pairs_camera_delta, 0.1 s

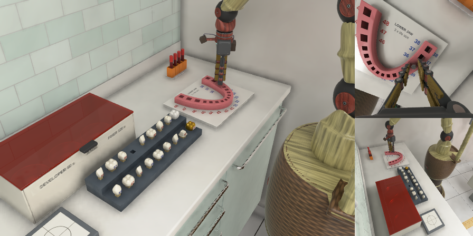R 177 -165 1347, -1 81 58, 7 -58 81, 25. Camera 710, 0 -82 -58

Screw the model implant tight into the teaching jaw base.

position x=+0 y=+0 z=+0 rotation rx=+0.1 ry=-23.7 rz=-16.8
